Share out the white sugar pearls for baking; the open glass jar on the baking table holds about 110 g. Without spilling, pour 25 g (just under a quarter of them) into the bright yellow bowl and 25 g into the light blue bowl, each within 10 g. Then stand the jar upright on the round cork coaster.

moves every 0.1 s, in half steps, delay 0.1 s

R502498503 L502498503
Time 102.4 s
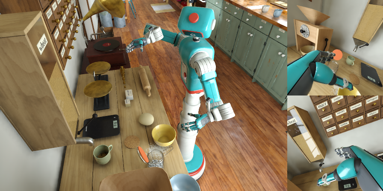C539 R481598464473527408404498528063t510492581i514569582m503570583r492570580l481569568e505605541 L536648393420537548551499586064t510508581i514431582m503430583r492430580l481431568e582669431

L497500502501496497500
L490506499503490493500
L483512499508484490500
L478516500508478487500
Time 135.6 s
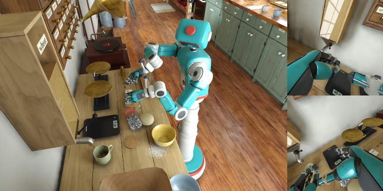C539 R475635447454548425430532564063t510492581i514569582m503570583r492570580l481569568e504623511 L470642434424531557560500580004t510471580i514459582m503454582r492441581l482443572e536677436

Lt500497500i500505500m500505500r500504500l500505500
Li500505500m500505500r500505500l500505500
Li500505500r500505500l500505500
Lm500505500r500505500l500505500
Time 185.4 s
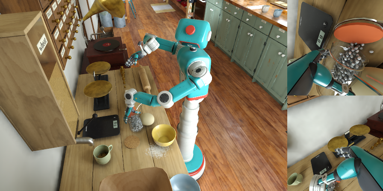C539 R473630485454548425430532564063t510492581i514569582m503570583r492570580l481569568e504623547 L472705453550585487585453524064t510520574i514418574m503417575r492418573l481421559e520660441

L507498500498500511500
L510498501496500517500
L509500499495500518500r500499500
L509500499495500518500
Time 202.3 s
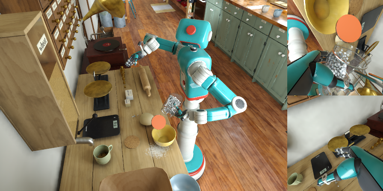C539 R473630484454548425430532564063t510492581i514569582m503570583r492570580l481569568e504624547 L528672435431475568515403479064t511509581i513428581m502429583r492430581l482437571e605663427

Lt502448493i500533502l500503501
hold
hold
hold
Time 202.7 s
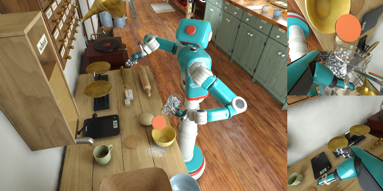C539 R473630484454548425430532564063t510492581i514569582m503570583r492570580l481569568e504624547 L528671435431475568513403477064t512509581i513428581m502429583r492430581l482438571e605663426

hold
hold
hold
hold
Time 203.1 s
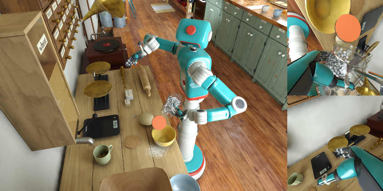C539 R473630484454548425430532564063t510492581i514569582m503570583r492570580l481569568e504624547 L528671435431475568513403477064t513509581i513427580m502429583r492430581l482438571e605663426

hold
hold
hold
hold
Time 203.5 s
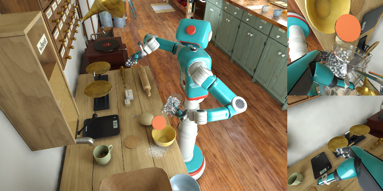C539 R473630484454548425430532564063t510492581i514569582m503570583r492570580l481569568e504624547 L528671435431475568513403477064t513509581i513427580m502429583r492430581l482438571e605663426

hold
hold
hold
L502496503505498504500
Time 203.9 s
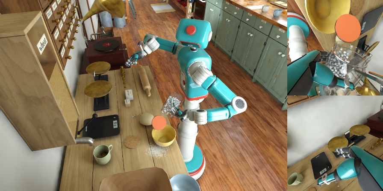C539 R473630484454548425430532564063t510492581i514569582m503570583r492570580l481569568e504624547 L528671435431475568513403477064t513509581i513427580m502429583r492430581l482438571e605663426

L502496503507496507500
L502496503511496510500
L499494503512496511500
L499494503514494510500
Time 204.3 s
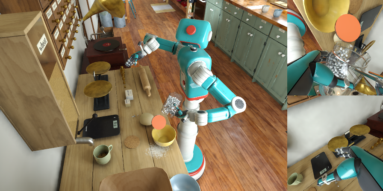C539 R473630484454548425430532564063t510492581i514569582m503570583r492570580l481569568e504624547 L528671435431467564518406472064t513509581i513427580m502429583r492430581l482438571e605664428

L499494503514494510500
L502494503512494511500
L502494503511496510500
L500496504510496508500
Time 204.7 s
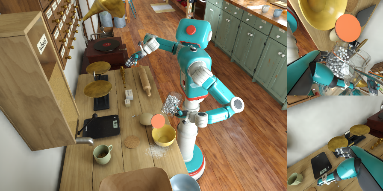C539 R473630484454548425430532564063t510492581i514569582m503570583r492570580l481569568e504624547 L528670435431457558527410465064t513509581i513427580m502429583r492430581l482438571e605667432

L497496499507496507500
L490496480505498504500
L484496468506500501500
L496496493
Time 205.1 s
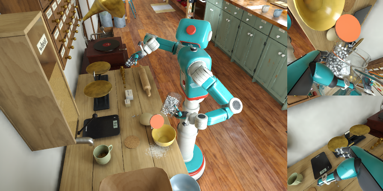C539 R474630484454548425430532564063t510492581i514569582m503570583r492570580l481569568e504624547 L526670432432452554530413461064t513509581i513427580m502429583r492430581l482438571e604669432

L512496523502500499500
L507494510502500499500
L491494482503500498500
L497496495
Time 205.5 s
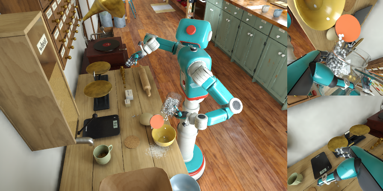C539 R474629485454548425430532564063t510492581i514569582m503570583r492570580l481569568e504624548 L526669432431451554530414460064t513509581i513427580m502429583r492430581l482438571e604669432

L511498521
L505496508503500501500
L491494482
L497496495503500501500
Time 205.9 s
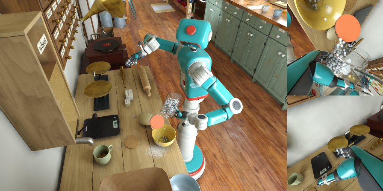C539 R474629484454548425430532564063t510492581i514569582m503570583r492570580l481569568e504624547 L526669432431451553529414458064t513509581i513427580m502429583r492430581l482438571e603669432

L513498527
L518496531
L511496517500500500500
hold
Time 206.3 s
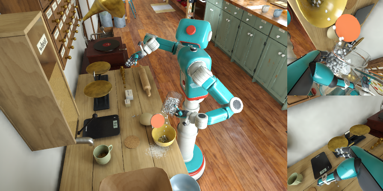C539 R474630484454548425430532564063t510492581i514569582m503570583r492570580l481569568e504624548 L527669434431451552529414457064t513509581i513427580m502429583r492430581l482438571e605669433

hold
hold
hold
hold
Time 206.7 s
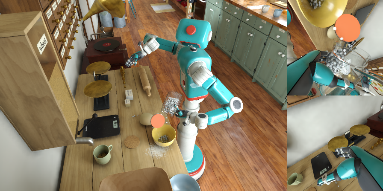C539 R473630484454548425430532564063t510492581i514569582m503570583r492570580l481569568e504624547 L527669434431451552529414457064t513509581i513427580m502429583r492430581l482438571e605669433

hold
hold
hold
hold
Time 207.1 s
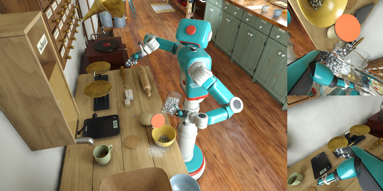C539 R473630484454548425430532564063t510492581i514569582m503570583r492570580l481569568e504624547 L527669434431451552529414457064t513509581i513427580m502429583r492430581l482438571e605669433

hold
hold
hold
R507508496503492501500
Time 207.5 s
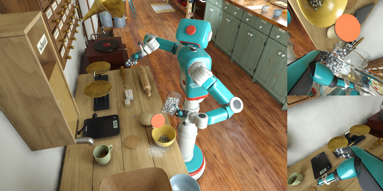C539 R473630484454548425430532564063t510492581i514569582m503570583r492570580l481569568e504624547 L527669434431451552529414457064t513509581i513427580m502429583r492430581l482438571e605669433

R512520490504484500500
R516530485506476498500
R520536480508470497500
R521540477509466499500
